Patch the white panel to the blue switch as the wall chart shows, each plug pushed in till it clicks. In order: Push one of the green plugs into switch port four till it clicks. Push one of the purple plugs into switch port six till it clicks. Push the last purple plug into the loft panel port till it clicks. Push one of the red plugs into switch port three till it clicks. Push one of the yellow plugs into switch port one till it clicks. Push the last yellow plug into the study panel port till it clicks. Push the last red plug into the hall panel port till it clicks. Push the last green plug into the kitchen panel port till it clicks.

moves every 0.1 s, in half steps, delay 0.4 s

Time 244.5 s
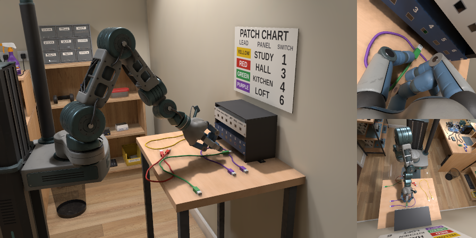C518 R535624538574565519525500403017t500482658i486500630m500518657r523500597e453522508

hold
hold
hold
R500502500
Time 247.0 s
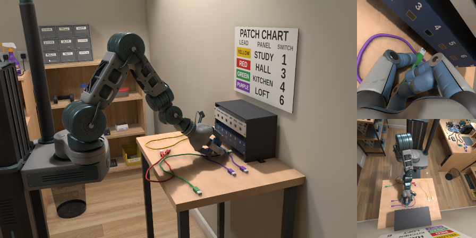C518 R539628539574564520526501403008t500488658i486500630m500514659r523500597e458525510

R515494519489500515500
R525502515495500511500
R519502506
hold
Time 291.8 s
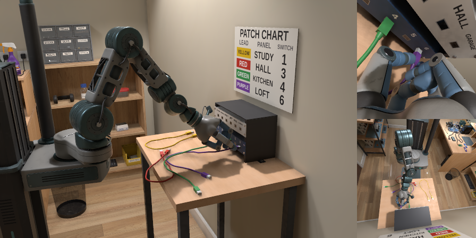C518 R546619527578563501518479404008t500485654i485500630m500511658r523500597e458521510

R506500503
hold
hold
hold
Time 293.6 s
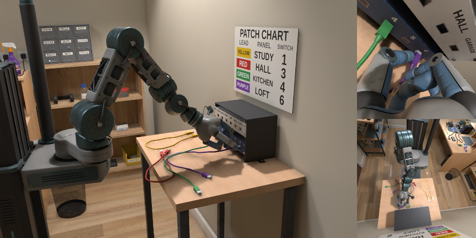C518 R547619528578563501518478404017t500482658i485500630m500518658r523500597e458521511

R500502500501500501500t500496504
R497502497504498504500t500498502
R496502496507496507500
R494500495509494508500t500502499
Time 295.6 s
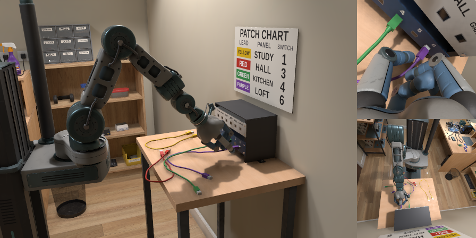C518 R544621527563575521532500405016t500482657i485500630m500517658r523500597e456519497

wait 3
Rt500510499m500490498
hold
hold
Rt500504499m500495499
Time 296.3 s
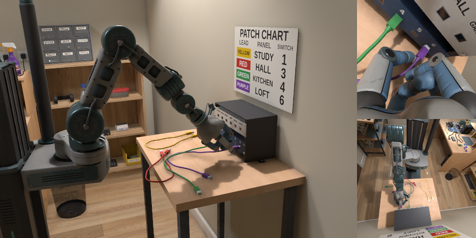C518 R544621527563575522532500405016t500482658i485500630m500517658r523500597e456519497

Rt500507497m500491497
Rt500509496m500488495
Rt500512495m500485493
Rt500514493m500482491
Rt500516491m500480488
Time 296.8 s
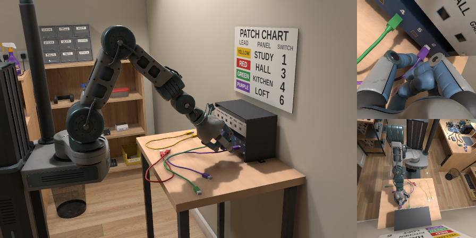C518 R544620527563575522532500405003t500489658i485500630m500511658r523500597e456519497

hold
hold
R506500503
R510500504
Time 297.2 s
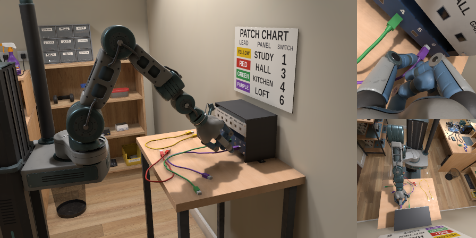C518 R543620526563575522532500405002t500490658i485500630m500511658r523500597e455519497

R514500505
R519500506
R520498508t500503497m500495497
R523498511t500505496m500492495
R522500509t500507494m500489493
R522498509t500510494m500487492
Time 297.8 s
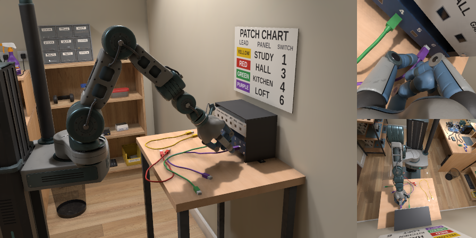C518 R544621527562575521532500405002t500490658i485500630m500511658r523500597e456520497

R526500510t500513493m500484491
R526498510t500516494m500483492
R526498510
R524498509
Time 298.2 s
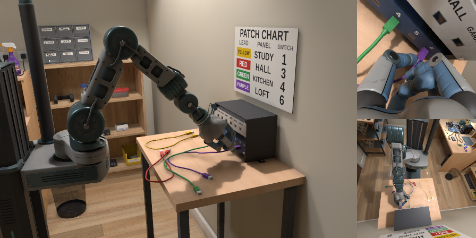C518 R546621527562575521532500405003t500489657i485500630m500510657r523500597e458520498

R521500506t500503499m500494498
R517500505t500504497m500491496
R513500504t500505496m500487494
R504500501t500507495m500484493
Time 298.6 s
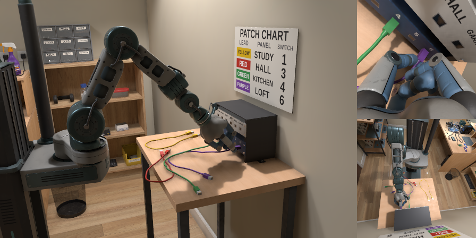C518 R546621527562576521532500405002t500490658i485500630m500512658r523500597e458520498

R500500500t500510494
R496500502t500513494m500483492
R496500502
hold
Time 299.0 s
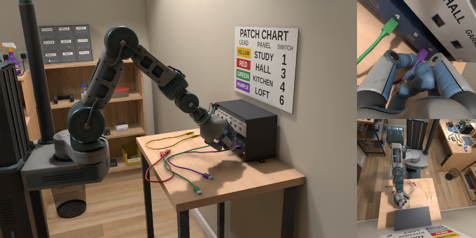C518 R546620527563575521532500405002t500489657i485500630m500511657r523500597e458520498

R497502500
hold
hold
Rt500486499m500510500
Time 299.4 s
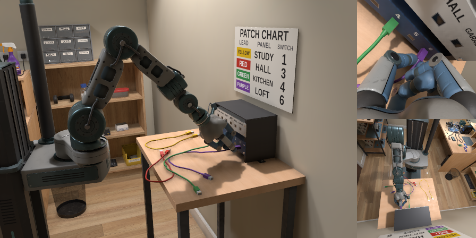C518 R546620527563574521532500405002t500490658i485500630m500510659r523500597e457520498

Rt500486497
Rt500486497m500510500
Rt500495500
Rt500503502m500500499
Rt500506502
Rm500498499
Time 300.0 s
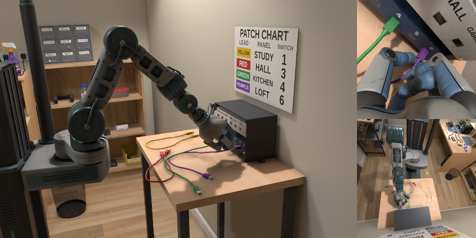C518 R546621527563575522533500405016t500481656i485500630m500515658r523500597e457520498

Rt500503501
Rm500499500
hold
hold
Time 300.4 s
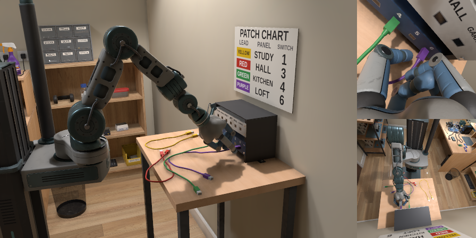C518 R546621527563575522532500405022t500479657i485500630m500520658r523500597e457520498

hold
R489484495
R476468491500504500500
R460460484500520497500
R450466480500536497500
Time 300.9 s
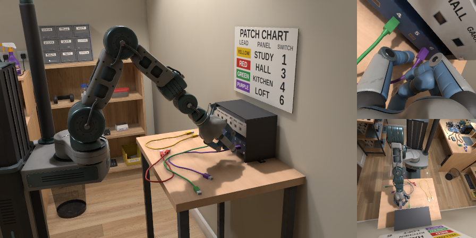C518 R546621527563575522532500405018t500482658i485500630m500518658r523500597e457520498

R450478480501548496500
R455488477500556494500
R458494477498560493500e491500538
R460496479497560494500e499510545
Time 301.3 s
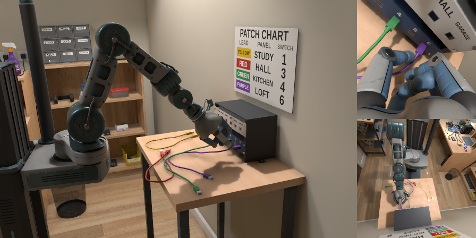C518 R541615525565574518527500404018t500482658i485500630m500518658r523500597e450516497

R458500477498560493500
R458504477498560493500
R463508481496560493500
R464508480494560495500
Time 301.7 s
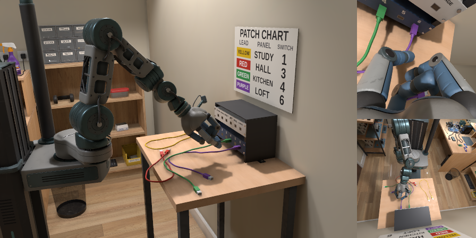C518 R531612520569572493490500400017t500482658i485500630m500518658r523500597e443514502

R462512479494558495500
R464516480496556496500
R467520480494554497500
R472524480496548499500e530540544
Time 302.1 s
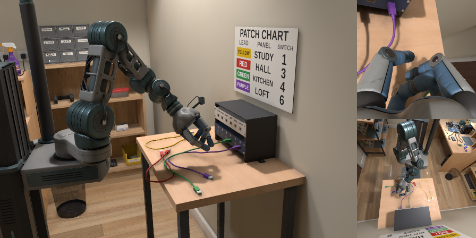C518 R522612515563569464450500413017t500482658i485500630m500518658r523500597e446517512

R485530484496530499500e516544526
R495532487499514499500e509534511
R500522494500504500500e504520504
hold
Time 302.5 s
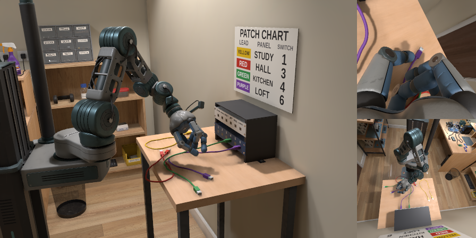C518 R514615510546565440420500439017t500482658i485500630m500518658r523500597e451522525

hold
hold
hold
R511512483500490500500
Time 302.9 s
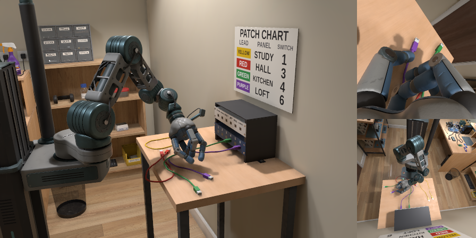C518 R512621507537564433412500452017t500482658i485500630m500518658r523500597e454529528

R522522468500478500500
R524530460500474500500
R523530464500474500500
R518528475501482501500
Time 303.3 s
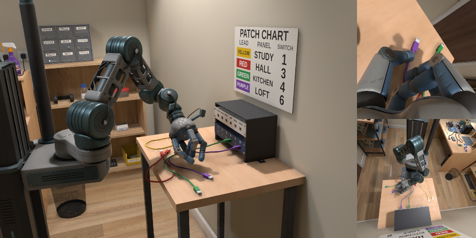C518 R512621507537564433412500452017t500482658i485500630m500518658r523500597e454529528

R509524487501490501500
R504514496
hold
R499500499
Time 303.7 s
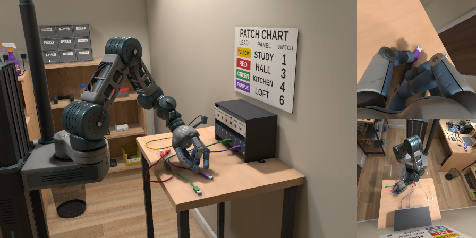C518 R517627500547564439421499438017t500482658i485500630m500518658r523500597e454529524

hold
R500500500
hold
R501502499
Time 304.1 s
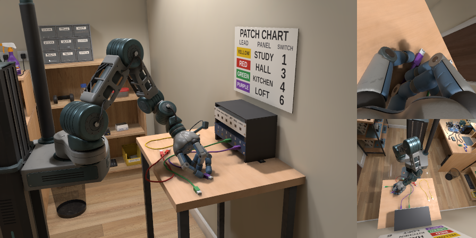C518 R518630498550564442424499435017t500482658i485500630m500518658r523500597e455530523

hold
hold
hold
Rt500509499m500493500
Rt500515498
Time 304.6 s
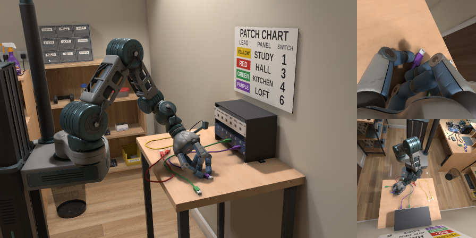C518 R518630498550565442424499435017t500482658i485500630m500518658r523500597e455530523

Rt500515498
Rm500493498
R500502500t500508496m500487496
Rt500506494m500482493
Rt500501493m500482492
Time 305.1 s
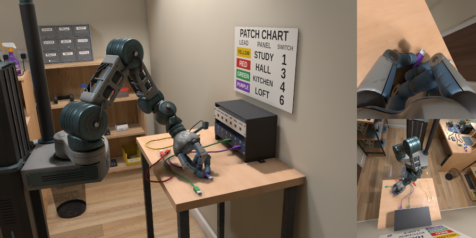C518 R519630498550565442424499435009t500489659i485500630m500516659r523500597e456530523

Rt500498494
Rt500501493
hold
hold
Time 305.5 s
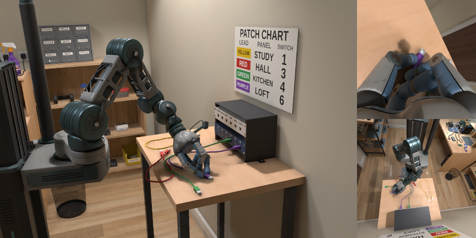C518 R518630498549564442424499435008t500489658i485500630m500516660r523500597e455530523

hold
hold
Rt500497507m500507500
Rt500501506m500510500
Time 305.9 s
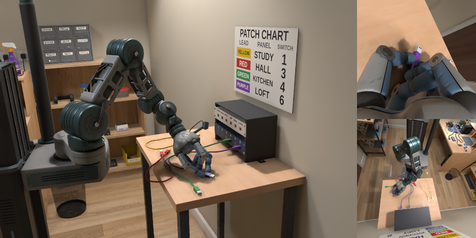C518 R518630498549565442424499435008t500484654i485500630m500511658r523500597e456530523

Rt500503505m500510500
Rt500500503m500505500
R500502497t500498501m500498500
Rt500495498m500496500
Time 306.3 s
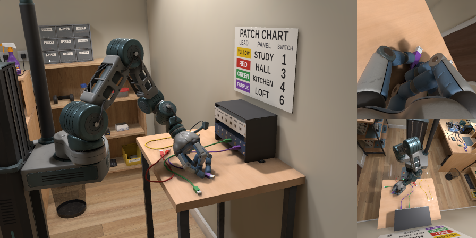C518 R519630498550565442424499435014t500483658i485500630m500515658r523500597e456530523

Rt500491496m500496500
Rt500487496
Rt500493494
Rt500503499m500498500
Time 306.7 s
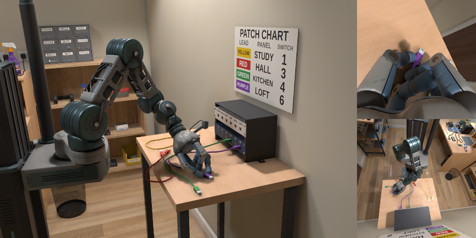C518 R519630498550564442424500435016t500484660i485500630m500519658r523500597e455530523

Rt500508502m500499500
hold
Rt500504502m500499501
Rt500506500m500495499
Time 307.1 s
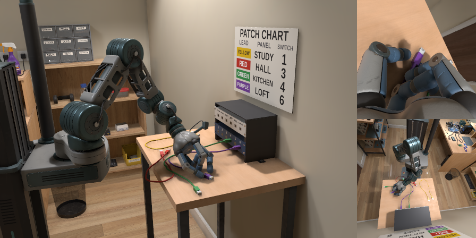C518 R519630498549565442424499435024t500473654i485500630m500516658r523500597e456530523

Rt500505500m500492498
Rt500504500m500490497
Rt500505500m500489496
Rt500507499
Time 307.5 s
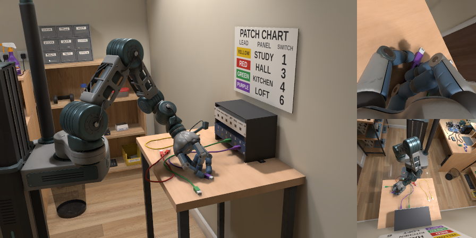C518 R519630498549565442424499435015t500481657i485500630m500515659r523500597e456530523

Rt500509498m500489494
Rt500511496m500490493
Rt500511494m500492494
Rt500511493m500493494
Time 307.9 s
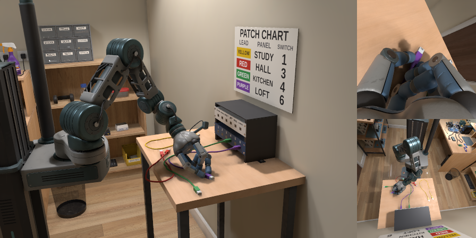C518 R518630498550565442424499435009t500484659i485500630m500512659r523500597e455530523

hold
hold
hold
R500480500499490499500
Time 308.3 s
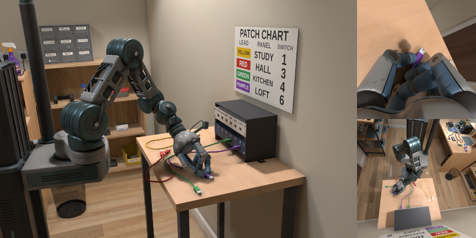C518 R519630498550565442424499435008t500487658i485500630m500515659r523500597e455530523

R499458504499480499500
R501442517497472497500
R505436532494468495500
R510438551491462492500
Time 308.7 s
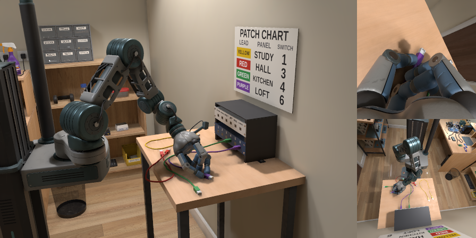C518 R519630498550565442425499434008t500489656i485500630m500517658r523500597e456530523

R512444563490458490500
R512456569490456490500
R515466569493452490500
R515474569494450492500
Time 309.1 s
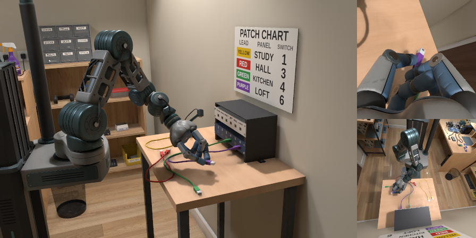C518 R520616505565560454443499418008t500490656i485500630m500517658r523500597e446522516

R515476566496450493500e481490474
R515476566497452497500e480490462
R516476562497454500500
R519476562499456504500
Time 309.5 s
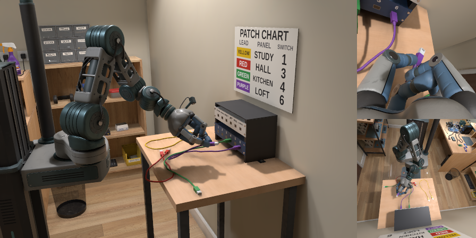C518 R523609518579554473470496405008t500490656i485500630m500517658r523500597e442519515

R520478560497460509500
R523480552498468514500
R527486542496478519500
R529494527495488520500
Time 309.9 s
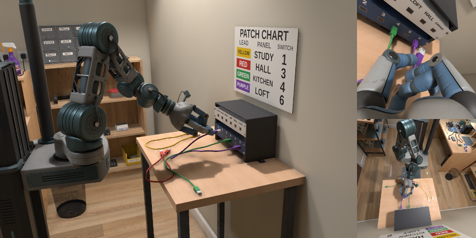C518 R527604532585553499503494400008t500490656i485500630m500517658r523500597e438517508

R527498517495496520500
R526500510495500520500
R523502508496500519500
R513502504498500511500
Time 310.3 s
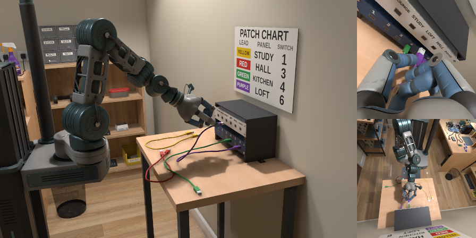C518 R532601543578561514524493403008t500490656i485500630m500517658r523500597e439514501

hold
hold
hold
hold
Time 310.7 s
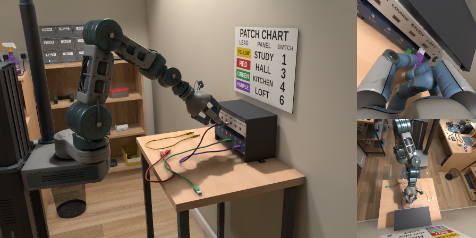C518 R537601545569572513525493404008t500490656i485500630m500517658r523500597e443514503

R501500501499502499500
R503500503498504496500
R504500504498506496500
R504500504497506494500
R504498504497506494500
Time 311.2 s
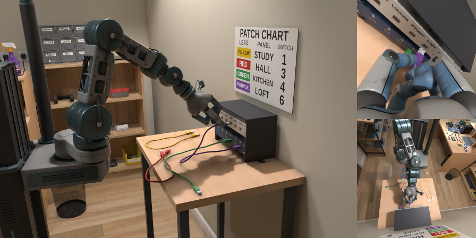C518 R537601545568572512525493403008t500490656i485500630m500517658r523500597e444514503

R502500504497504494500
R501500501
hold
R500500500500502500500
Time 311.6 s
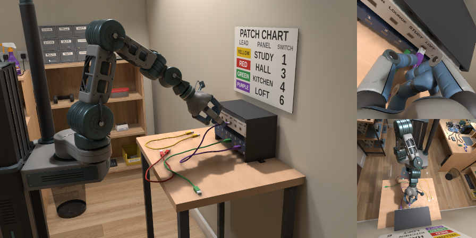C518 R538601545571570508521490403008t500490656i485500630m500517658r523500597e445515505

R500500500
hold
hold
hold
